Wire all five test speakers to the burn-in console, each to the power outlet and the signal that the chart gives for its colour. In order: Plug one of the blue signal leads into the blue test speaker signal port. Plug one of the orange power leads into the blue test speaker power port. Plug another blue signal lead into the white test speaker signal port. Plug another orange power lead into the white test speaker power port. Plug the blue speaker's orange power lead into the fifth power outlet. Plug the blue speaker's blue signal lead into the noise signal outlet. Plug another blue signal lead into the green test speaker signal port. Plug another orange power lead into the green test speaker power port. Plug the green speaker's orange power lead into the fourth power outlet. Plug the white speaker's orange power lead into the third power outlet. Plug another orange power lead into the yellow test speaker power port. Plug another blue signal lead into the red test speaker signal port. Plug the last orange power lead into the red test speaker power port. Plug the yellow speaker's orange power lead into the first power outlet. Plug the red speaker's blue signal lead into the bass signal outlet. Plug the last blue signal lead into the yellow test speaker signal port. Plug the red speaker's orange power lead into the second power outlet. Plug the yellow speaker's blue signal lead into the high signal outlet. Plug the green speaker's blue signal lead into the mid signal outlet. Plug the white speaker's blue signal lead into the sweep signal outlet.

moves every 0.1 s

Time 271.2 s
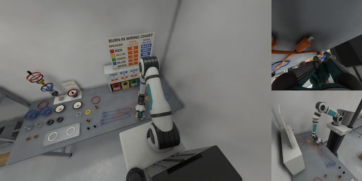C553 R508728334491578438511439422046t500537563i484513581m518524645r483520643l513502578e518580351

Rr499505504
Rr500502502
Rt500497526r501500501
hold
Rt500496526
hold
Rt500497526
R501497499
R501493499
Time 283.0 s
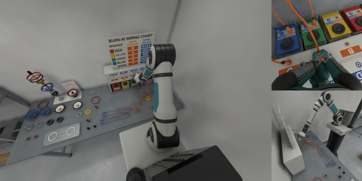C553 R498684430462572558445432549024t500537564i484513580m515510644r495501638l513502577e527556336

R499499504
R499499504
R499499504
R500499502
R501499499
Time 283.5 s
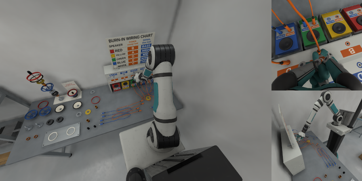C553 R497685431462572558445432549023t500537563i484513580m516508643r496499636l513502577e527556337

R502500497
R502500497
hold
hold
Rt500498526m503504499r494508505
Rm505507499r495507500
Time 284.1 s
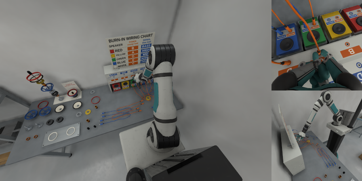C553 R498685430462572558445432549024t500537563i484513580m515510644r495501638l513502577e527556336

hold
Rr495507500
Rt500496526m497501502r495510506
Rm492497501r500505505
Rm491496501r502501503
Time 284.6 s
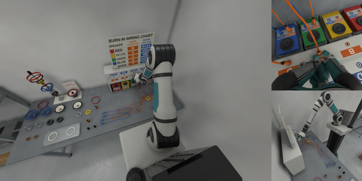C553 R498685431462572558446432549036t500537563i484513580m516516644r487513642l513502577e527556336

Rt500497526m495498502r505499502
Rm498500502r502500502
Rr500502503
Rr498504504
Rt500497526r498505504
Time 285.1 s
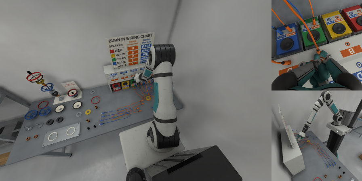C553 R498685431462572559446432549032t500537563i484513580m511515646r489514646l513502577e527556336

Rr497506504
R500499499499503502500r498504502
R500499498498506504500t500496526r499502500
R499499498498508505500r499501498
R499499497497509506500t500497526r498500498
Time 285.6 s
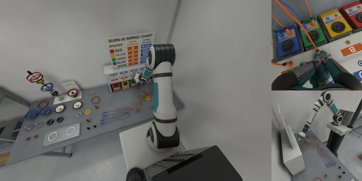C553 R497685430463571560453430554034t500536563i484513580m511515646r488517648l513502577e527556336

R499499497497510506500t500498526r498499497
R499498497497510506500r501498499
R499498497497510506500r502498500
R499498497497510506500
R499499497497510506500
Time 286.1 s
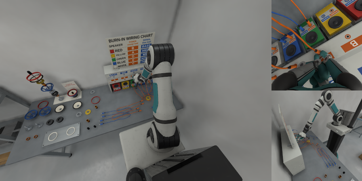C553 R497684429467571562472430565034t500538564i484513580m511515646r488515646l513502577e525555335

R500499497497509506500
R500499496497508506500t500496525
R501499494498507505500
R502500491499505502500
R504502489
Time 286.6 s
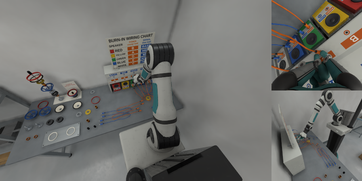C553 R497684427469571563487431571033t500537563i484513580m511515646r489515646l513502577e524554333

R504504489
R503505492
R502505496r501500501
R500503500
R499500504r501500500
